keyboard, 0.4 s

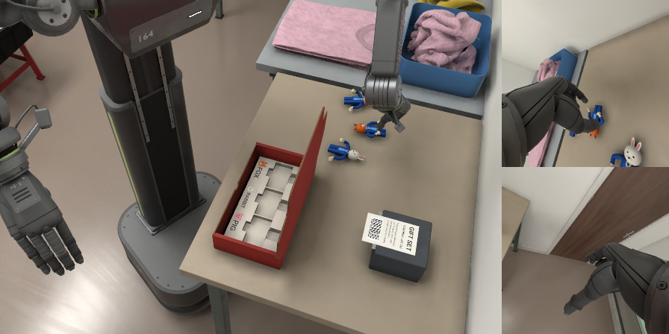R -277 593 342, 0 100 0, 63 0 -77, 81, tips 13 -10 103, 18 89 104, 3 90 105, -11 90 102, -24 88 86. L 346 869 826, -14 98 16, -83 -3 -55, 22, tips 13 -15 104, 13 -63 105, 6 -36 62, -8 -34 55, -18 -33 50. Base. Camera 1760, 0 79 62, 100 0 0

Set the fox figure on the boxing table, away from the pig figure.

L> d7 f11 w8 i1 q25
